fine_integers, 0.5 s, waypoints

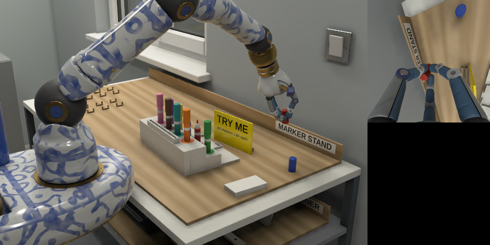R 684 -84 131, 40 -7 -91, -65 69 -34, 11, tips 0 -10 148, 8 5 147, -16 14 148. Base. Camera -271 -960 612, 53 77 -37, 82 -57 -2
68427,-8395,13062,-10773,25578,-3241,1095,0,-1009,14767,822,484,14680,-1569,1365,14758,0,0,0

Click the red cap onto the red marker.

52261,843,17932,-9152,26877,-3169,3,0,-66,14338,815,474,14682,-587,206,14143,-2,11,0
